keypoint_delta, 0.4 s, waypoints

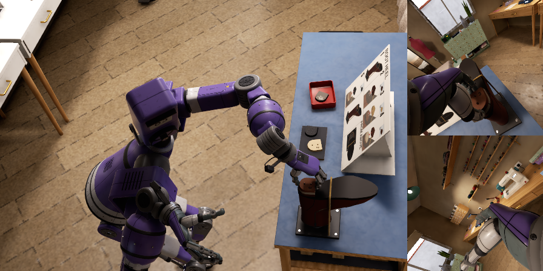R -166 1158 630, 99 -7 -13, -12 11 -99, 96, tips 15 -12 123, 21 106 124, 4 106 125, -13 107 122. L 84 1460 951, 0 100 -1, -98 0 21, 46, tips 15 -16 124, 24 -77 125, 6 -76 125, -10 -41 58. Base. Camera 1711, -13 77 63, 99 17 0

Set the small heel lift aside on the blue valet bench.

R500500500 L500478502515501496486501502t502474494i499514497m500513496r500499498 B500500500
